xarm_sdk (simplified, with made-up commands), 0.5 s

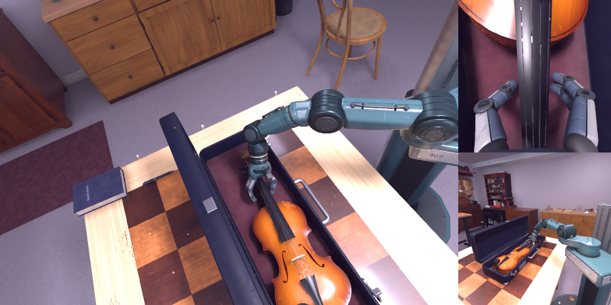R 327 -501 796, 52 17 -84, 63 -73 24, 50, tips 0 -33 122, 10 32 123, -10 31 123. Camera 722 -297 1694, -48 -34 -81, -35 92 -18
arm.set_servo_cartesian([326.7, -500.8, 796.2, 163.7, -29.2, 49.0])
arm.set_gripper_position(404)
arm.move_thumb(0.0, -33.3, 121.8)
arm.move_index(9.7, 32.0, 123.1)
arm.move_middle(-9.7, 31.0, 123.4)

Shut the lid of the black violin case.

arm.set_servo_cartesian([316.4, -498.8, 829.3, 163.7, -29.3, 49.0])
arm.set_gripper_position(484)
arm.move_thumb(0.0, -38.3, 121.8)
arm.move_index(9.7, 37.2, 123.1)
arm.move_middle(-9.7, 37.5, 123.4)
